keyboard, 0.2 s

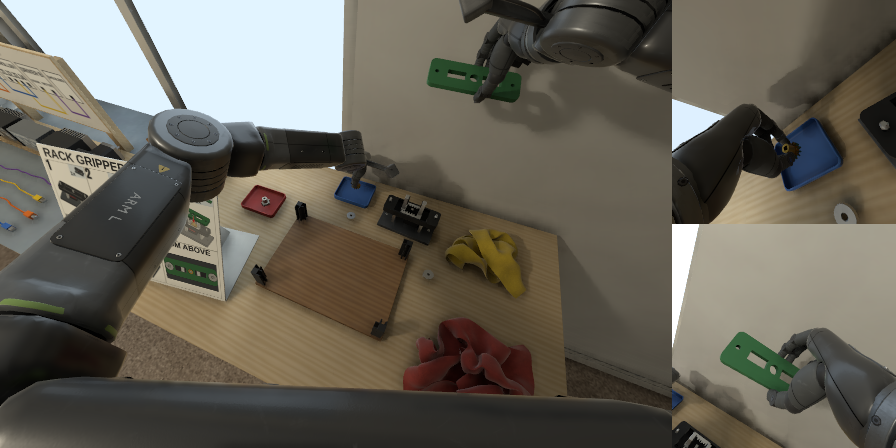R 243 223 442, 2 93 36, 25 -36 90, 48, tips 16 14 124, 24 77 125, 6 77 126, -10 43 56, -22 42 51. L 58 567 539, -11 99 5, -39 0 -92, 1, tips 15 -35 124, 16 -59 126, 7 -44 67, -10 -40 60, -21 -40 54. Base. Head 2 55. Camera 625, 0 83 56, 100 0 0

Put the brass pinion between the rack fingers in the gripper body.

R> x15 L> a1 r2 x1 ring 0 -1 -1
